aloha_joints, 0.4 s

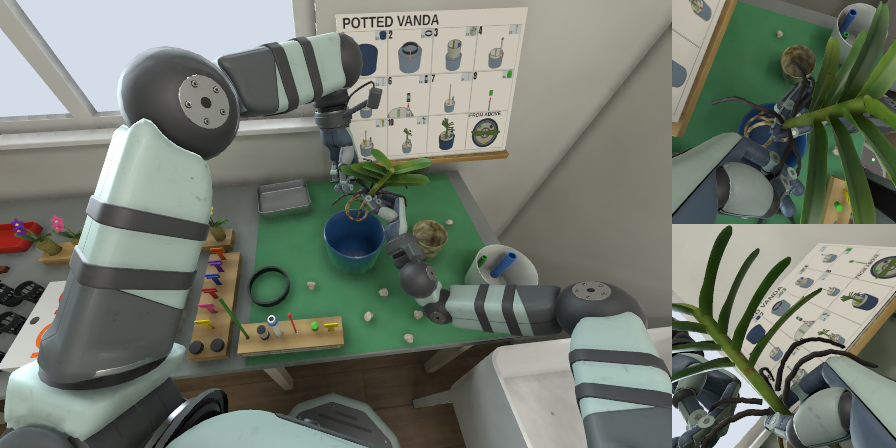R joints 79 21 53 100 -74 28 -29, 530 60 1053, 22 93 31, 95 -28 16, 0, tips 10 34 104, 15 40 104, 5 38 52, -8 36 47. L joints 131 1 30 61 54 -84 -35, 486 97 1088, -82 -12 -57, -58 21 79, 0, tips 13 -51 96, 18 -36 101, 4 -28 96, -9 -34 51. Torso joints 719. Base. Head 15 51. Camera 129 19 1446, 60 16 -78, 25 -97 0
[2.284, 0.025, 0.532, 1.063, 0.945, -1.466, -0.608, 0.00, 0.013, -0.051, 0.096, 0.018, -0.036, 0.101, 0.004, -0.028, 0.096, -0.009, -0.034, 0.051, 1.374, 0.365, 0.919, 1.739, -1.289, 0.483, -0.510, 0.00, 0.010, 0.034, 0.104, 0.015, 0.040, 0.104, 0.005, 0.038, 0.052, -0.008, 0.036, 0.047, 0.719, 0.000, 0.000, 0.000, 0.255, 0.895]

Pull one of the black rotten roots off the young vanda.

[2.319, 0.046, 0.542, 1.108, 0.962, -1.460, -0.612, 0.00, 0.021, -0.076, 0.072, 0.014, -0.019, 0.090, 0.003, -0.019, 0.089, -0.009, -0.035, 0.048, 1.374, 0.364, 0.919, 1.740, -1.292, 0.481, -0.514, 0.00, 0.015, 0.053, 0.095, 0.018, 0.024, 0.096, 0.005, 0.038, 0.053, -0.009, 0.036, 0.047, 0.719, 0.000, 0.000, 0.000, 0.254, 0.895]
